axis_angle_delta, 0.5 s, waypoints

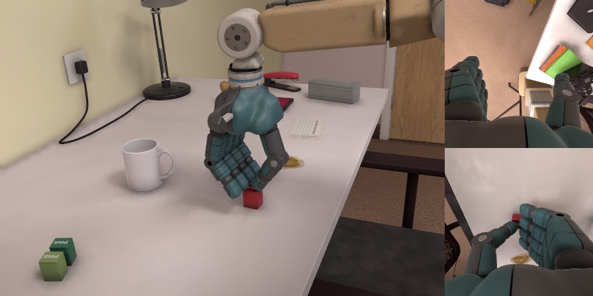R 407 -576 62, 0 0 -100, 93 -37 0, 3, tips 0 -17 180, 43 12 183, 14 12 183, -14 12 183, -43 12 183. L 653 241 284, 0 0 -100, 0 -100 0, 156, tips 0 97 180, 43 -93 183, 14 -93 183, -14 -93 183, -43 -93 183. Camera 331 177 461, 15 -90 -41, -99 -13 -7

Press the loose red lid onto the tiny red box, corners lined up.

right position: 0.0 0.0 0.7; rotation: -0.95 -0.16 -0.28 0.1; gripper: 0.0; thumb: 0.0 1.4 -0.6; index: 0.0 -0.5 -0.2; middle: 0.0 -0.5 -0.2; ring: 0.0 -0.5 -0.2; little: 0.0 -0.5 -0.2
left position: -0.1 0.1 0.0
